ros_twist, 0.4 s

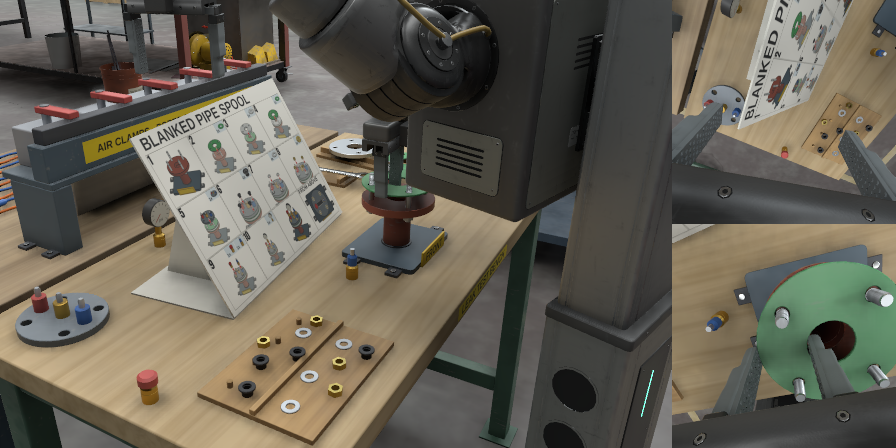R 284 35 136, 0 0 -100, 28 -96 0, 44. L 425 330 356, -1 0 -100, -87 -50 1, 110. Base. Camera -389 804 541, 65 -63 -42, -69 -72 0

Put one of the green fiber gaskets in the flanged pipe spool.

right_twist: {linear: {x: 0.000, y: 0.000, z: -0.042}, angular: {x: 0.00, y: 0.00, z: 0.00}}
right_gripper: {position: 0.034}
left_twist: {linear: {x: 0.000, y: 0.000, z: 0.000}, angular: {x: 0.00, y: 0.00, z: 0.00}}
left_gripper: {position: 0.110}
cmd_vel: {linear: {x: 0.000, y: 0.000}, angular: {z: 0.000}}
